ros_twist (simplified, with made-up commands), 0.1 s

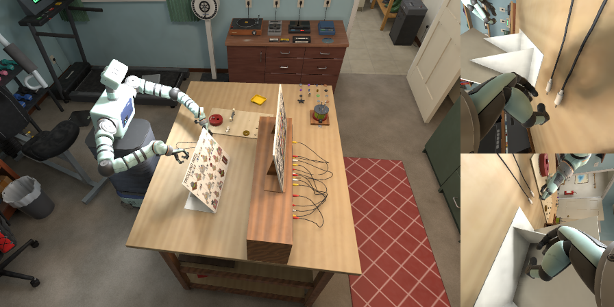R 590 -303 126, 53 -35 -77, 56 83 1, 10, tips 14 23 91, 15 56 92, 5 37 62. L 700 -26 47, 57 2 -82, -4 100 0, 10, tips 15 -24 90, 14 -55 91, 5 -37 63. Base. Camera 1076 -1309 1413, -13 64 -76, 99 13 -6

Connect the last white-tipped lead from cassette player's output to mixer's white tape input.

right_twist: {linear: {x: 0.000, y: 0.000, z: 0.000}, angular: {x: 0.00, y: 0.00, z: 0.00}}
right_gripper: {position: 0.010}
right_thumb: {thumb_x: 0.000, thumb_y: 0.000, thumb_z: 0.000}
right_index: {index_x: 0.000, index_y: 0.000, index_z: 0.000}
right_middle: {middle_x: 0.000, middle_y: 0.000, middle_z: 0.000}
left_twist: {linear: {x: -0.002, y: -0.006, z: -0.035}, angular: {x: 0.00, y: 0.00, z: 0.00}}
left_gripper: {position: 0.011}
left_thumb: {thumb_x: 0.000, thumb_y: 0.000, thumb_z: 0.000}
left_index: {index_x: 0.000, index_y: 0.000, index_z: 0.000}
left_middle: {middle_x: 0.000, middle_y: 0.000, middle_z: 0.000}
cmd_vel: {linear: {x: 0.000, y: 0.000}, angular: {z: 0.00}}
